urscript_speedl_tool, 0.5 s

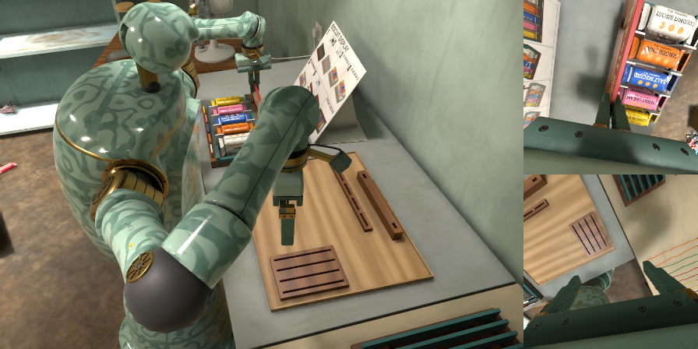R 27 525 490, 0 100 0, -3 0 -100, 110. L -47 675 1211, 0 100 0, -98 0 -20, 5. Base. Camera 838, -2 66 75, 100 3 0

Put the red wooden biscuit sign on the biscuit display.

speedl(in_tool([0.000, 0.000, 0.000, 0.00, 0.00, 0.00]), a=5) # right
rq_move(0) # right
speedl(in_tool([0.001, 0.000, 0.024, 0.00, 0.00, 0.00]), a=5) # left
rq_move(255) # left
set_base([0.000, 0.000, 0.000])
